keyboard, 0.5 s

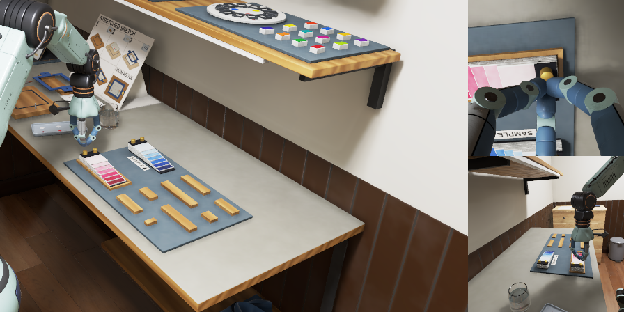R -378 750 1521, 0 100 -1, -10 1 100, 0, tips 0 -7 146, 7 4 147, -7 4 145. Base. Camera 833, 5 44 90, 99 -10 0

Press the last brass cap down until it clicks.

> f4 w1 e20 z25 thumb 0 -9 1 index 9 6 2 middle -7 4 3
